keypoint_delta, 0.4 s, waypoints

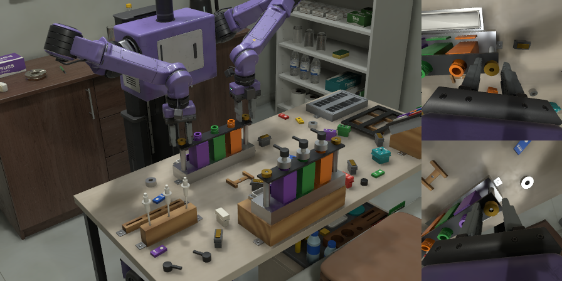R -128 778 1463, 0 100 0, -97 0 -24, 39. L 83 778 1622, 0 100 0, 91 0 40, 39. Base. Camera 926, -2 47 88, 100 5 0

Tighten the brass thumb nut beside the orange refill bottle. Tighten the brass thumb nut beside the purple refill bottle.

R499500500465500541539500458 L501499500454500534542500466 B500500500
